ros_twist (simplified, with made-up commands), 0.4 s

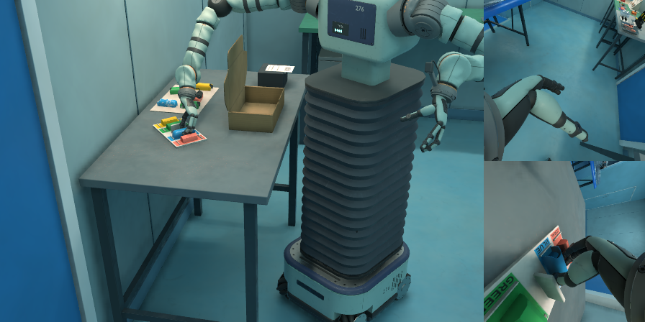R 495 -381 27, 47 -11 -87, 22 98 0, 27, tips 13 20 105, 18 60 105, 3 59 106. L 358 423 237, 59 -52 -61, -31 -85 43, 81, tips 13 10 103, 18 -89 104, 3 -89 105. Base. Camera 1573 1087 876, -60 -65 -47, -73 69 -2

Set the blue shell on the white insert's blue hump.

right_twist: {linear: {x: 0.000, y: 0.000, z: 0.000}, angular: {x: 0.00, y: 0.00, z: 0.00}}
right_gripper: {position: 0.034}
right_thumb: {thumb_x: 0.001, thumb_y: -0.012, thumb_z: 0.001}
right_index: {index_x: 0.000, index_y: 0.006, index_z: 0.000}
right_middle: {middle_x: 0.000, middle_y: 0.006, middle_z: 0.000}
left_twist: {linear: {x: 0.000, y: 0.000, z: 0.000}, angular: {x: 0.00, y: 0.00, z: 0.00}}
left_gripper: {position: 0.081}
left_thumb: {thumb_x: 0.000, thumb_y: 0.000, thumb_z: 0.000}
left_index: {index_x: 0.000, index_y: 0.000, index_z: 0.000}
left_middle: {middle_x: 0.000, middle_y: 0.000, middle_z: 0.000}
cmd_vel: {linear: {x: 0.000, y: 0.000}, angular: {z: 0.000}}
